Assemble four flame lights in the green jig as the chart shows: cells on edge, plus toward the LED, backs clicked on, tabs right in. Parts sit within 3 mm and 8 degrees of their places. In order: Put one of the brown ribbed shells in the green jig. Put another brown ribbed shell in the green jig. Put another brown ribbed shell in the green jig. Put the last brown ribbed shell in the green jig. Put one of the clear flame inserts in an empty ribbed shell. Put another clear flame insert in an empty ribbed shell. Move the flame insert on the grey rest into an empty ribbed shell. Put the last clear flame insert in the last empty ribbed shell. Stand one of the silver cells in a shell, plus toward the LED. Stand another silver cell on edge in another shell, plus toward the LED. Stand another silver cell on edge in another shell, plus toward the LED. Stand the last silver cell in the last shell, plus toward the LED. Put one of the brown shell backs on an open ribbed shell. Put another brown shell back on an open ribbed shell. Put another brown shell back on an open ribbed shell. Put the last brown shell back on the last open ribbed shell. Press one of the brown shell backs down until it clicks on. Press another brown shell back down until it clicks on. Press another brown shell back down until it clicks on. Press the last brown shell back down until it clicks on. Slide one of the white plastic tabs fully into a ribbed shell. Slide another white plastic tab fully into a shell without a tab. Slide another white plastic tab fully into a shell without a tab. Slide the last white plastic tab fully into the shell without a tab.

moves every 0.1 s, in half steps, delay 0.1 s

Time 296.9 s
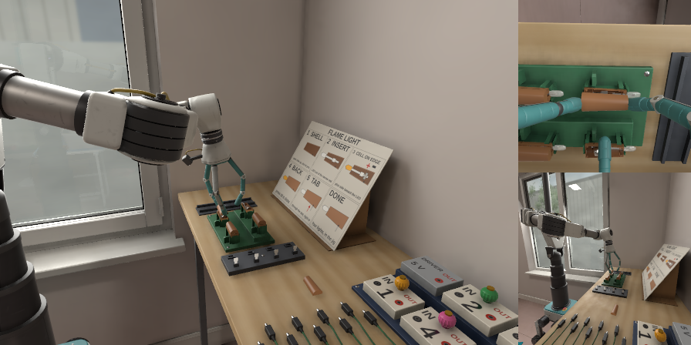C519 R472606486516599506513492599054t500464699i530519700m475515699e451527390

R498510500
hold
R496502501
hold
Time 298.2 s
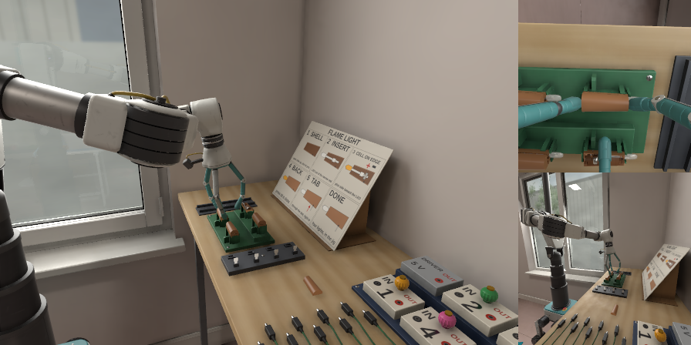C519 R471608486515599506512492599057t500463700i531520700m474515699e451529391

Rt500494500i506503500m491505501
Rt500496500i504502500
Rm494503501
hold
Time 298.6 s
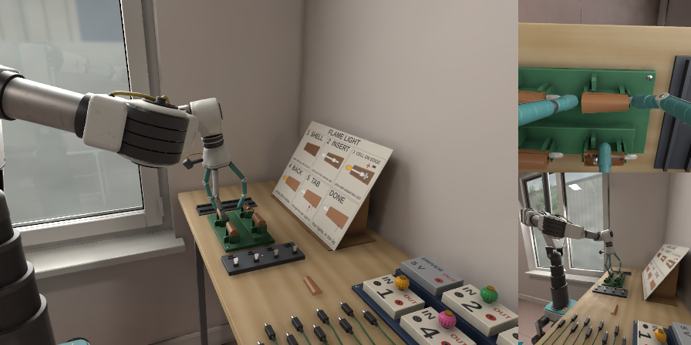C519 R471608486515599506513492599071t500457700i537522700m466520699e451529391

R498484502i501499500
R498466502m499501500
R498462502e506476497
R498474500
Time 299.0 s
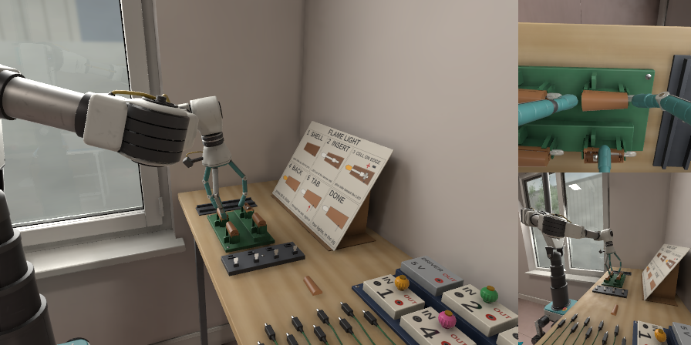C519 R472606486515599506512492599072t500457700i537521700m464521700e451528391

hold
R498496500
hold
Rt500501500i499500500m501499500
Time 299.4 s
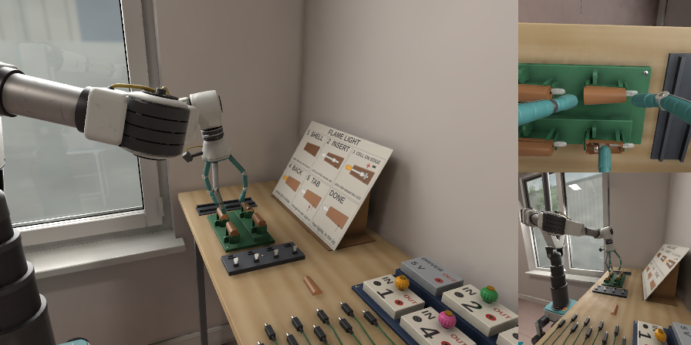C519 R472603486515599506512492599073t500457700i537521700m463521700e452525390

R505492491t500503499i496498499m504497499
R517482476t500505499i494497499m506496499
R538470451500502498500t500503500i497498500m503498500
R557462426t500499501i502501501m498502501
R573462408502504498500
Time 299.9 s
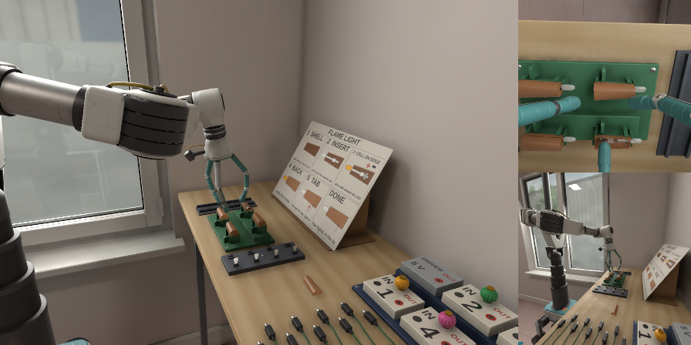C519 R475601482515599506513492599062t500462699i533519699m468518699e452524387

R583470394i502501500
R586482390t500499500e489480413
R590490385500502498500e485482417
R588496386499504496500e484484423
